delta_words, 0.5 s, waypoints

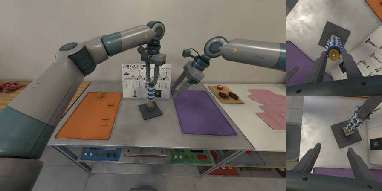R 169 332 425, -42 91 7, 15 0 99, 74. L 51 316 517, 0 100 0, -79 0 62, 41. Base. Head 1 40. Camera 589, 0 64 77, 100 0 0

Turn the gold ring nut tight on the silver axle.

R right 0 ccw 1 L up 1 ccw 40 B500500500 E501500
